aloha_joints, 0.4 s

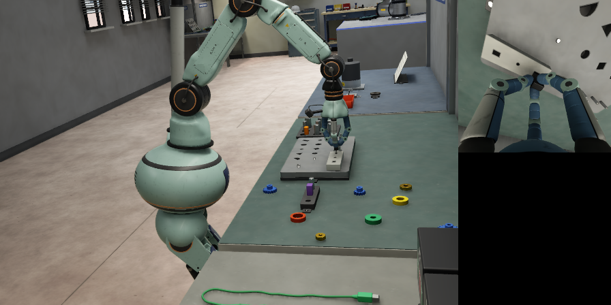R joints 18 25 106 4 43 -91, 440 -146 71, -1 1 -100, 34 94 1, 9, tips 0 -11 145, 12 6 146, -11 6 145. Torso joints 282. Base. Camera 30 -1770 572, 3 96 -29, 99 -7 -11
[0.316, 0.432, 1.853, 0.068, 0.745, -1.584, 0.06, 0.000, -0.011, 0.145, 0.012, 0.006, 0.146, -0.011, 0.006, 0.145, 0.282, 0.000, 0.000, 0.000]

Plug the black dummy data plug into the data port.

[0.314, 0.448, 1.856, 0.069, 0.726, -1.585, 0.00, 0.000, 0.001, 0.138, -0.008, -0.003, 0.133, 0.008, -0.002, 0.133, 0.282, 0.000, 0.000, 0.000]
